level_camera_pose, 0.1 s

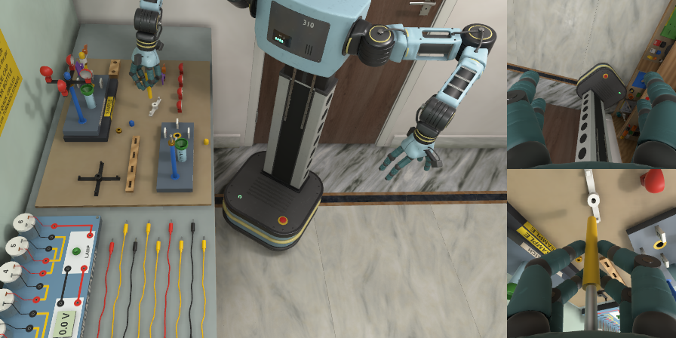R -285 989 1102, -11 97 -21, 90 1 -43, 9, tips 19 -12 131, 19 13 131, -19 5 130, -19 -6 130. L 530 945 765, 0 100 0, -95 0 -33, 112, tips 19 66 131, 19 -66 131, -19 -66 131, -19 66 131. Base. Camera 1139, 7 79 61, 100 -8 0
R429747526489597479590501457009t500500500i500500500m500500500r500500500 L632736441500600500405500467112t500500500i500500500m500500500r500500500 B500500500

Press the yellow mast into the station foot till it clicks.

R439747512490597479590500457000t500509497i500487494m500490495r500510494
